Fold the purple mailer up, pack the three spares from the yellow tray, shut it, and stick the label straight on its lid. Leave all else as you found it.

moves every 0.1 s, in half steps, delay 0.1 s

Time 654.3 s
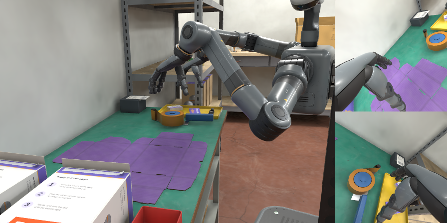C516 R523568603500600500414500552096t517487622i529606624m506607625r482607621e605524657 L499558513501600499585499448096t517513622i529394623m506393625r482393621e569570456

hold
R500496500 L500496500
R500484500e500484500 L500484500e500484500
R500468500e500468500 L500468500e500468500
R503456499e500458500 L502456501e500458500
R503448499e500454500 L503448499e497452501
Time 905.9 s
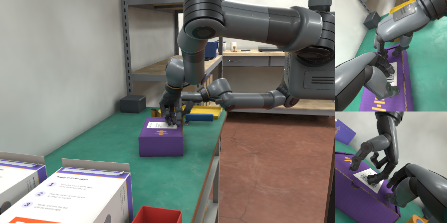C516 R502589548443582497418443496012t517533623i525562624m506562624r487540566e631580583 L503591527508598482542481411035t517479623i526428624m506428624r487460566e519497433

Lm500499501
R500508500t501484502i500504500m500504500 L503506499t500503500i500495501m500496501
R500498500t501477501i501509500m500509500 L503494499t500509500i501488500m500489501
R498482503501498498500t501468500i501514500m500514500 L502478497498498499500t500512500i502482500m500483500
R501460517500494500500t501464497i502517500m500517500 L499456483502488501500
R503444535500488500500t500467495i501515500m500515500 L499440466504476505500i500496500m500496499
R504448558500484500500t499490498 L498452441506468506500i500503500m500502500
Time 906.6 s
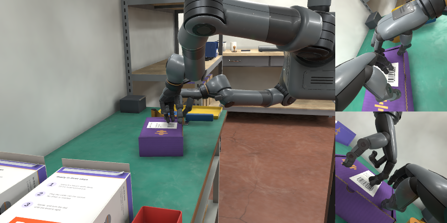C516 R502585549444583496418444494052t518507624i526576625m506575624r487540566e629578587 L503586525509598483545481413061t517490623i527412625m506413625r487460566e520495430

R504464577500484500500t499509501 L494470422506468506500e534486420
R503476586499484502500t498514502 L491484412506468506500e540492418
R503480589499484502500t499512501 L491488412506468506500
R505482590500484500500 L494490412506468506500
R505482583500486500500 L494490412506468506500
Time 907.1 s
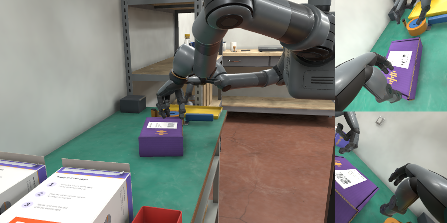C516 R503575569444582487420443482063t517505623i527585625m506585624r487540566e633557609 L501578506506599491570489429061t517492623i527415625m506415625r487460566e529492409

R502488552499490502500 L494488412506468506500
R499496519 L493488416506470506500
L494492436504478505500
L496496459502484501500e530480484
L497496472502488501500e521456502
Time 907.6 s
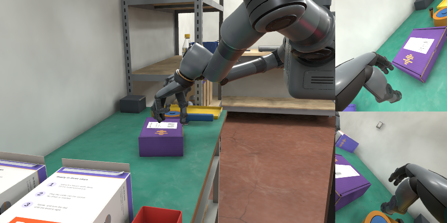C516 R504572580445582483422442476060t517508623i527585625m506585624r487540566e635542617 L499574483502600498588498452061t517492623i527415625m506415625r487460566e546492390

R501502503 L496494473502490501500e520448506
L497496472502490501500e519458503
L497498472502490501500e517476499
Le508490498
L499502494500498500500
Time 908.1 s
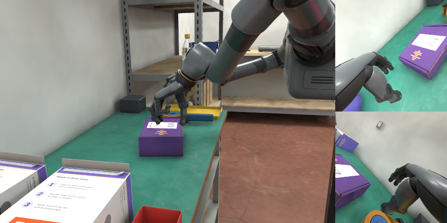C516 R504573580445582483422442476060t517508623i527585625m506585624r487540566e635542617 L498573476500600500592500460061t517492623i527415625m506415625r487460566e551483391

hold
hold
hold
hold
R501498498
R503498499
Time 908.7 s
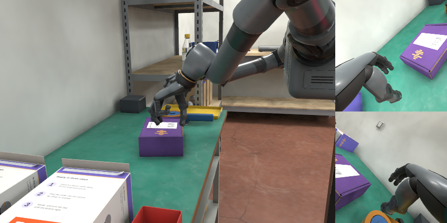C516 R504573580445582483422442476060t517508623i527585625m506585624r487540566e635542617 L498573476500600500592500461061t517492623i527415625m506415625r487460566e551483390

R503500499
hold
hold
hold
hold
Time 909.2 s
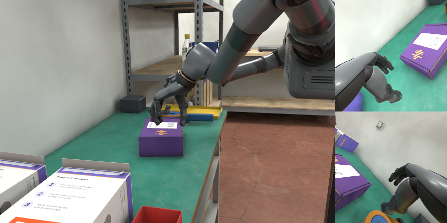C516 R504573580445582483422442476060t517508623i527585625m506585624r487540566e635542617 L498573476500600500592500461061t517492623i527415625m506415625r487460566e551483390

hold
hold
hold
hold
hold
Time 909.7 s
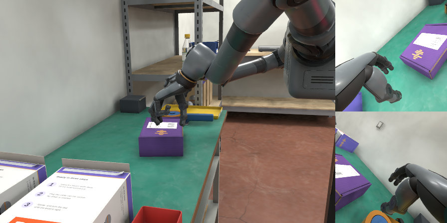C516 R504573580445582483422442476060t517508623i527585625m506585624r487540566e635542617 L498573476500600500592500461061t517492623i527415625m506415625r487460566e551483390

done
